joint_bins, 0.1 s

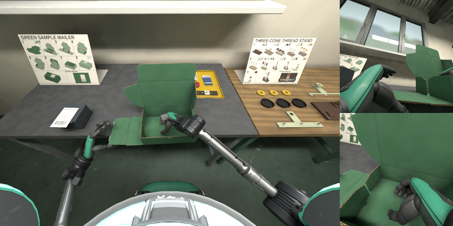R joints 15 25 -43 117 16 -61 61, 408 38 810, -7 53 -85, 100 4 -5, 44, tips 15 17 124, 21 76 125, 5 76 126, -13 77 121, -27 79 109. L joints -17 6 27 87 136 -71 -85, 369 276 809, 59 -78 -21, -56 -22 -80, 96, tips 15 13 123, 21 -105 124, 4 -106 125, -13 -107 122, -28 -103 103. Torso joints 260. Base. Head 0 47. Camera 122 0 1305, 60 0 -80, 0 -100 0

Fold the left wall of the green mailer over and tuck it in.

128 128 128 128 128 128 128 118 128 128 128 128 128 128 128 128 128 128 128 128 128 128 128 124 129 126 137 130 134 130 255 128 128 128 128 128 128 128 128 128 128 128 128 128 128 128 128 128 128 128 128 128
